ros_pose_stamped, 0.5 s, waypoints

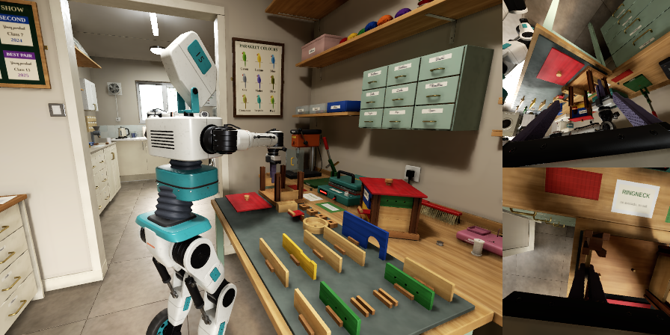R 611 -99 875, 0 0 -100, -53 -85 0, 8. L 478 137 1095, 17 -71 -68, 97 23 0, 128. Base. Camera -559 -839 1240, 77 60 -20, 62 -79 0
right_pose: {position: {x: 0.6106, y: -0.0990, z: 0.8749}, orientation: {x: 0.961, y: -0.278, z: 0.001, w: 0.002}}
right_gripper: {position: 0.0078}
left_pose: {position: {x: 0.4784, y: 0.1371, z: 1.0948}, orientation: {x: 0.568, y: 0.720, z: -0.248, w: 0.312}}
left_gripper: {position: 0.1280}
base: {forward: 0.0000, left: 0.0000, turn_left: 0.000}

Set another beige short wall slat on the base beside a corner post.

right_pose: {position: {x: 0.6105, y: -0.0989, z: 0.8477}, orientation: {x: 0.959, y: -0.282, z: 0.003, w: 0.002}}
right_gripper: {position: 0.0000}
left_pose: {position: {x: 0.4785, y: 0.1371, z: 1.0947}, orientation: {x: 0.573, y: 0.717, z: -0.248, w: 0.309}}
base: {forward: 0.0000, left: 0.0000, turn_left: 0.001}
